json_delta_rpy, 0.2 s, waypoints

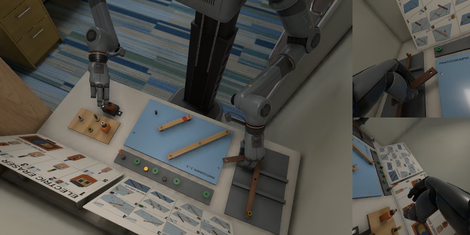R 533 -118 990, 46 11 -88, 58 72 39, 30, tips 17 23 123, 26 70 124, 6 70 124, -13 40 67. L 383 430 899, -1 0 -100, -73 -68 0, 15, tips 17 -31 123, 25 -62 125, 6 -62 125, -13 -42 56. Base. Camera 753 355 1696, -40 -25 -88, -57 82 3

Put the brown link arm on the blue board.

{"right": {"position": {"x": 0.2, "y": -0.1, "z": -0.4}, "rotation": {"roll": 0.4, "pitch": 0.0, "yaw": 0.0}, "grip": 0.32, "thumb": {"thumb_x": 0.1, "thumb_y": -0.5, "thumb_z": 0.1}, "index": {"index_x": -0.1, "index_y": 0.2, "index_z": 0.0}, "middle": {"middle_x": 0.0, "middle_y": 0.2, "middle_z": 0.1}, "ring": {"ring_x": 0.0, "ring_y": 0.2, "ring_z": -0.5}}, "left": {"position": {"x": -2.2, "y": -69.6, "z": -0.9}, "rotation": {"roll": -0.1, "pitch": -0.3, "yaw": -24.6}, "grip": 0.00, "thumb": {"thumb_x": 1.9, "thumb_y": -18.9, "thumb_z": -6.3}, "index": {"index_x": -1.1, "index_y": 8.6, "index_z": -2.8}, "middle": {"middle_x": 0.0, "middle_y": 9.5, "middle_z": -3.8}, "ring": {"ring_x": 0.2, "ring_y": 0.4, "ring_z": 0.8}}}
